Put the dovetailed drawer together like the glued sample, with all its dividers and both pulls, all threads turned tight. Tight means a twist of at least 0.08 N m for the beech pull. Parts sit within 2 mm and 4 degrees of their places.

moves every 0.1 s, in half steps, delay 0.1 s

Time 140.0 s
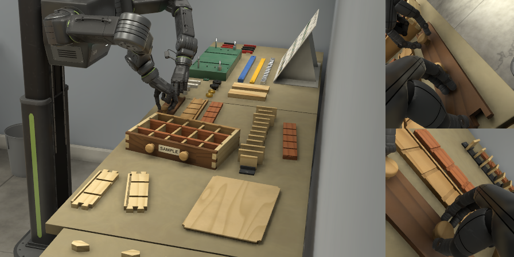C522 R482673722500600499600501504023t514520605i520556605m505557605r492536547l482535543e459592657 L492676764502600506523494597038t513487605i519437605m505435605r492466555l482468550e485598848

R498500496500370500500t499498499i500503500e424508422
R498500496500368500500e447488453
R500496500504382498500t500499500e474462485 Li501499500
R504494502506412498500e498452510
R504494504506440498500 Li501498500
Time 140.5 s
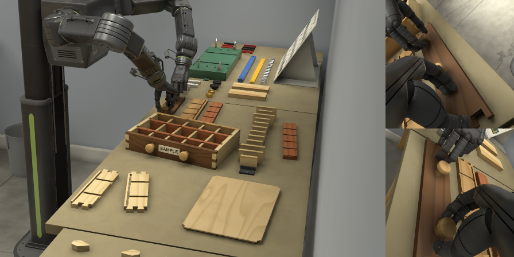C522 R481674721498600498562503578029t513518604i520561605m505560605r492536547l482535543e447590644 L492676763502600506524494597037t513487605i520438605m506436605r492466555l482468550e485598848

R502496502504458498500 Li501498501
R502498500500466498500t500499500r500499501l500500501e530428557 Li501497501
R502500498500468498500r500500503e523454545
R504500500500470498500t499500500m500501500r500498505l500499503 Li501496500m500497501
R502500500500468500500r500499503l501497504
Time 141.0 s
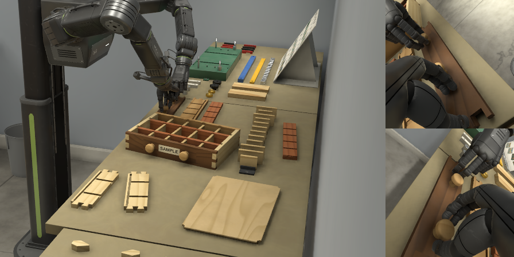C522 R482673721500600499536501593029t513518604i520560605m505559605r492536549l482535543e451578652 L492676764502600506523494597038t513487605i520438605m506435605r492466555l482468550e485598848

R500500502500456500500t500501500r500498503l501498505e479598447 Li501496500
R498500498498426502500r500499503 Li501496501m499498502
R498498498500398502500
R498498500502378502500l500500501 Li501495501
R496496502504370502500r500500502l500500501e547562541
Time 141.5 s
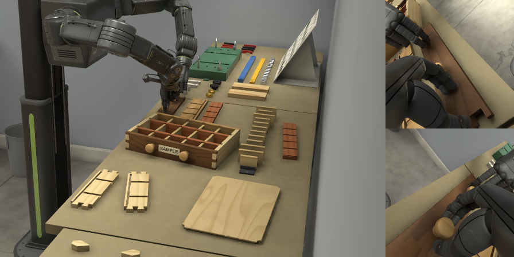C522 R483673721500600497491503600029t513518604i520560605m505560605r492533554l482532549e449594645 L492676764502600506524493597038t513487605i520436605m505435605r492466555l482468550e485598848

R496498504504368502500e562532564
R496498504502384502500e560508570
R498498504500422502500
Li500497501
hold
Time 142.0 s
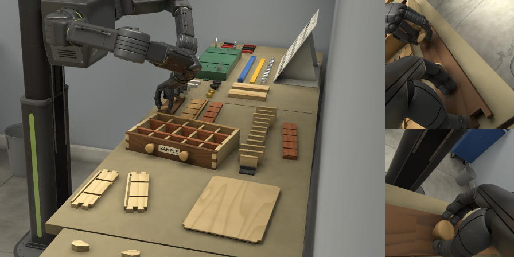C522 R482673722500600500424500565029t513519604i520560605m505560605r492533556l482532550e459602655 L492676764502600506524494597039t513487605i520435605m505435605r492466555l482468550e485598848

hold
hold
Li500497500m500497501
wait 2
Li499497500
R502500500
hold
Li499498501
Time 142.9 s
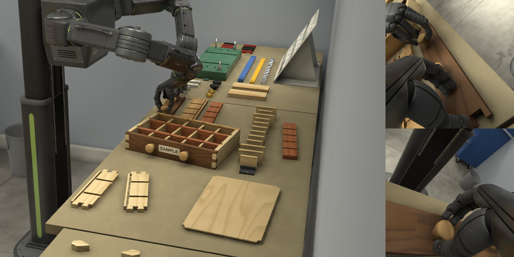C522 R482673722500600499422501563029t513519604i520560605m505560605r492533556l482532550e460602657 L492676764502600506524494597039t513487605i520435605m505435605r492466555l482468550e485598848

hold
R498500498 Lm501498501
Rt500502500i500499500m500499500
Rt500505500i500496500m500496500
hold
Rt500504500i500496500m500496500
Rt500499500i500498500m500496500
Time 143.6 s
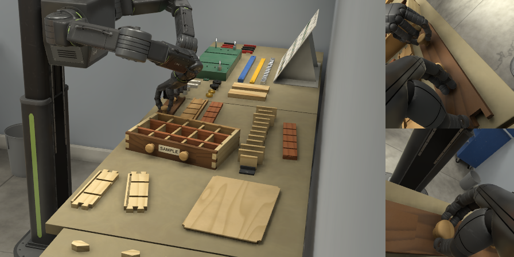C522 R482673722500600499422501563023t513522605i520557605m505558605r492533556l482532550e460602657 L492676764502600506524494597039t513487605i520435605m505435605r492466555l482468550e485598848

R500500500t501513496i499494498m500495498r500500499 Li499498500
Rt503529488i498487495m500488494r500500498l500501498
Rt505540478i497480492m500482490r500500497l501500498
R500500500500502500500t505538479l501500498 Li499499501
R500498500502532500500t505538479i498480492m499481491r500500498l501500498
R500498498502574500500t505537481i498480493m498482492r500500498e461492453 Le506502492
R500500496502608498500t504534483i497482494m497483493r500500498l500500498 Lm500499501
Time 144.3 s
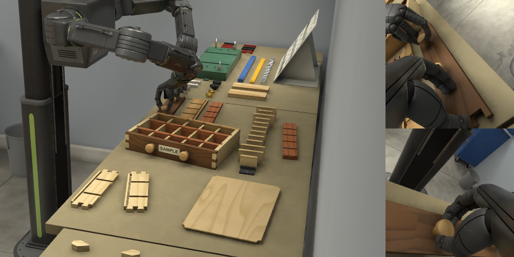C522 R483673722500600499425501566018t513525604i520555605m507556604r492533553l483533547e460602656 L492676764502600506524494597039t513487605i520435605m506435605r492466555l482468550e485598848

R498500496502626498500t504531486i496486495m497485494r500500498l500500498e438466436
R498500496502630500500t504526489i496488496m498487495r500500498 Li500499500
R500500498502630500500t504521492i498489497m500490496r500500498l500501498e468412483
R500500500504608500500t503518494i498490497m499491497r500501498
R500498500504578500500m499490496
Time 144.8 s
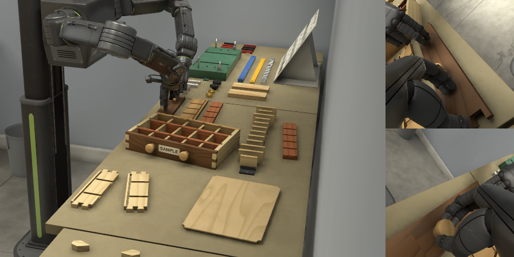C522 R482673722500600498497502600018t513525604i520556605m505556605r492533550l482533545e449594645 L492676764502600506524494597039t513487605i519435605m505435605r492466555l482468550e485598848

R498498500504552500500t501519493i498489496l500501499e522398559
R496500498502538502500t502521492i498488496m500490496r499501499e513438540
R496500502502532502500t502524491i498487496m500489496e496498496 Li501499501
R496500502500532502500t502528488i497485495m500487494
R498498500500532500500t503529487i497484495m500486494r500501499 Li501500501
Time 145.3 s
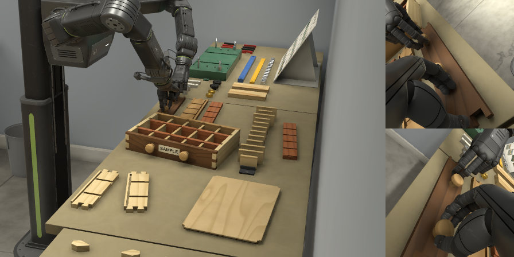C522 R482673722500600500538500592018t513525604i521556605m504556605r491535548l482535543e451578652 L492676764502600506524494597039t513487605i520435605m506435605r492466555l482468550e485598848

R500498498500534498500i498485495
R498500500500548498500t505528488i498485495r500501499
R498500500498578500500t504527488i498486495m500487494 Li500499500
R498500500498608500500t504525490i497487496m500488495e489608480 Le504502496
R502498500500626498500t504524490e518590512 Lm499498500
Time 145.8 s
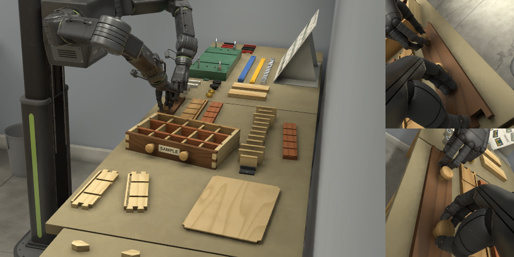C522 R482673722499600500564501577018t512525604i520555605m504556605r491536547l482535543e445594641 L492676763502600506524494597038t513487605i520436606m506436605r492466555l482468550e485598848

R504498500500634496500t504523491i498487496e551562545
R504498502502636498500m500489496e584512582
R504498500500618498500t502523491e601438611 Lm500498501
R504498500500578496500e576428590
Rt503522492i498489497
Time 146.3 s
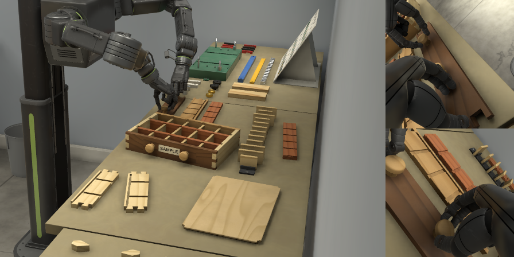C522 R482673722499600502600501499018t513524604i520555605m504555605r491536547l482535543e455603650 L492676764502600506524493597038t513487605i520435605m505436605r492466555l482468550e485598848

Rm501490496
Rt503521492i498490497m501491496
Rt503521493
Rt503520493
Rt502516495i498492498m500493498
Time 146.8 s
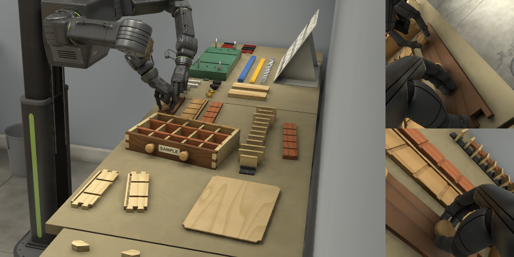C522 R482673722501600501598500482019t513524604i520555605m505555605r491536547l482535543e460597657 L492676764502600506523494597039t513487605i520435605m505436605r492466555l482468550e485599848

R500498498498494502500t501507498i499497499m500497499e500486504 Li501500501
R502498500496484502500t500499500i500501500m500501500e498478500
R500500500496452502500i500501500m500501500e481466478 Lm500497501
R498500500498416502500t499499500i500502500m500502500
R496500498500388502500t499499500i500503500m500503500e430492420
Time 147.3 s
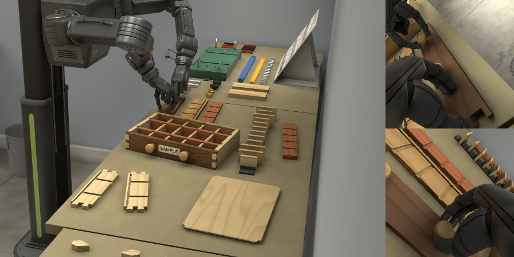C522 R483673722500600499600500491022t513521605i520556605m505557605r491536547l482535543e460594657 L492676764502600506523494597039t513487605i520435605m505435605r492466555l482468550e485598848

R496500496500374502500t499498500i500503500m500504500e422508416
R496500496502368502500m500502500e430506430
R498498498504370500500t500498500r500499502l500499502e457478463
R502496500506394498500m500499500e484462494
R504494502506422498500e509442522
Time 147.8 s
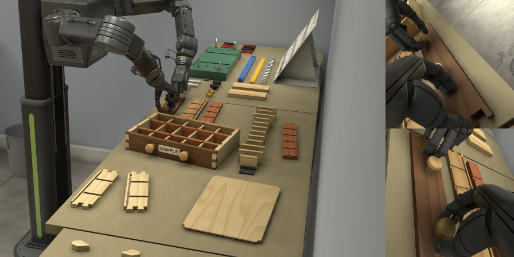C522 R482674721497600497573504568029t513519605i520561605m505561605r491535547l482534543e448592644 L492676763502600506523494597038t513487605i520436606m505436605r492466555l482468550e485598848

R502496504506444498500r500500501
R502496500502454500500e529428553
R504498500500458498500
R506498500500460498500
R502500502500442500500
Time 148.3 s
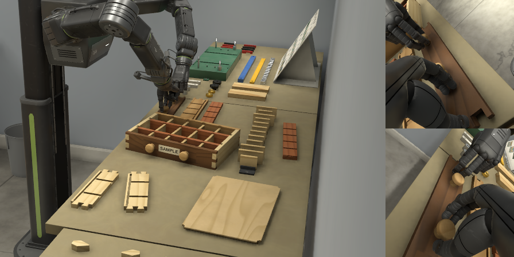C522 R482673721499600499535502594029t513518605i520560605m505560605r492535549l482534545e451580650 L492676764502600506523494597039t513487605i520435606m505435605r492466555l482468550e485598848

R498500500502414502500r500499502l500500501 Li500501500
R496498498502388502500r500499504 Lm500498500
R496498500504374502500m500501500l500500501
R496496504504370502500r500500503l500500501e553556551
R496498504504368504500l500500501e566528572
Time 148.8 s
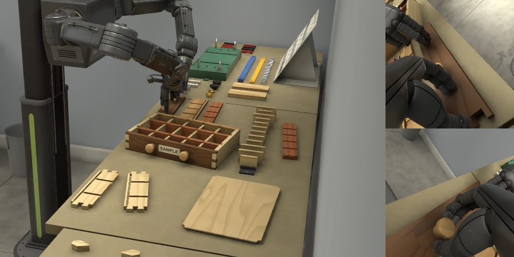C522 R483673721500600498477502597029t513518605i520560605m505560605r492534553l482534546e451599646 L492676764502600506523494597039t513487605i520435605m505435605r492466555l482468550e485598848

R496498504502394502500l500500501
R498498502502434502500r500500501l500500501
Rr500500501l500500501
Rr500500501l501500501
Rl501500501
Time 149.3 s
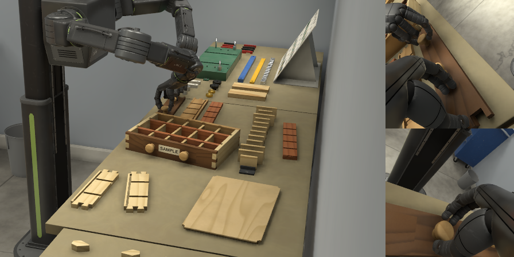C522 R482673722499600500423500564029t513518605i520560605m505560605r492534555l481534547e460603656 L492676764502600506523494597039t513487605i520435605m505435605r492466555l482468550e485598848

Rl501499502 Lm501498501
Rt500504500i500497500m500497500l500499502
Rt500505500i500495500m500495500
Rt500505500i500495500m500495500l500500501
Rt499500500i500496500m500495500
Rt501517495i499493498m500493497r500500499l500500499 Lm500499501
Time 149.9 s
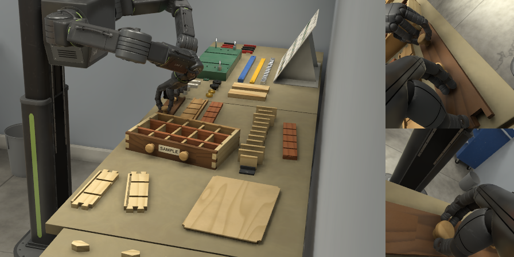C522 R482673722499600499422500563022t513521605i520556605m505557605r492534555l482533550e460603656 L492676764502600506523494597039t513487605i520435605m505435605r492466555l482468550e485598848

Rt504532486i498486495m499486493r500500497l501500498
R500500500500508500500t505538481i497483493m499483491
R500500500500544498500t504534484i497485494m499484493l501500498e479490475 Li499501501e504502496
R500500500500584498500i497484494r500500498l501500498
R500500498500616498500t503529488i498486495m500486494r500500498e444472437
R500500498500628498500t502521492i498489496m500490496r500500498l500500498
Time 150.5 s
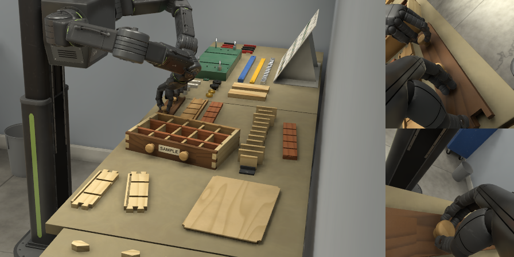C522 R483673722500600499436501577018t513524604i520554605m505555605r492534552l483533547e457602653 L492676764502600506523494597038t513487605i520436606m505435605r492466555l482468550e485598848

R500500498500628498500r500500498l500500498 Li500501500
R500500498500622498500i498489497m499489496r500500498e465430477
R500498498502606498500t502521493r500500498l500501498e486414504
R498498500504588500500t502522492i498486496m500487495r500501498e492440506
R496500502504574500500e482506482 Lm501498501
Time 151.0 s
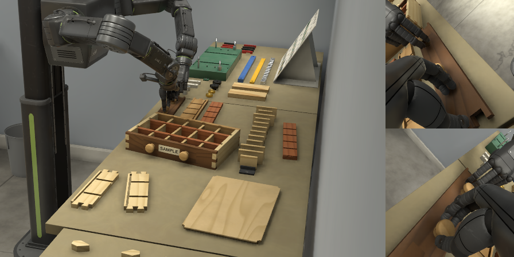C522 R483673722500600497517503598018t513525604i521556605m504556605r492533549l482533544e449590645 L492676764502600506523494597039t513487605i519435605m505435605r492466555l482468550e485598848

R496500502502572500500l500501499
R498500500500588498500t502521492i498488496m500488495r500501499
R500500498498610496500t504520493i498489497m500488496 Li500501500
R504500498500628494500i498490497m500488496l500501500
R506498498500636494500t505519494r499501499e535578531
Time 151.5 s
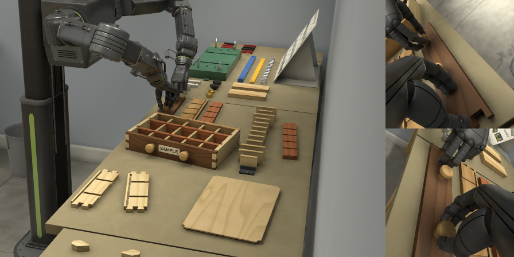C522 R482673722498600498568503573018t510525604i521555605m505557605r492535547l482535543e444599640 L492676763502600506524494597039t513487605i520435605m506435605r492466555l482468550e485598848

R506498500500634494500t504518494e570532562 Lm500498500
R504500502500628496500t503518494m500490496e607444607 Le504500494
R504498500498598496500t502518494i498490497e599408609
R504498498498560496500e566418584
R504498496496528496500t503519494
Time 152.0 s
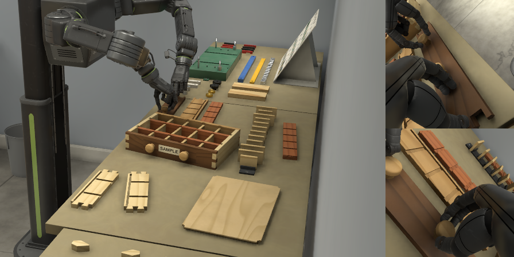C522 R482673722498600501600502494019t512524604i520554605m505556605r491536547l482535543e457601653 L492676764502600506523494597039t513487605i520435605m506436605r492466555l482468550e485598848

hold
Rt504520493 Li500502500
hold
Lm500499501
R502498498498498500500t501514496i499494498m500494498
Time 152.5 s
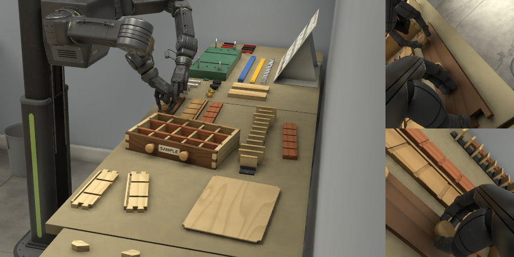C522 R482673722500600500598500482019t513523604i520554605m505555605r491536547l482535543e461596659 L492676764502600506523494597039t513487605i520435605m505435605r492466555l482468550e485599848

R502498498498490500500t500503500i500498500m500499500e498486500 Li500502501
R502498496500474500500t500499500i500501500m500501500
R500500496500440500500t500499500i500502500m500502500e469466467 Li500502501
R498500496500406500500t499499500i500502500m500503500e442482434
R498500498500382500500t499499500i500503500m500503500e426498418
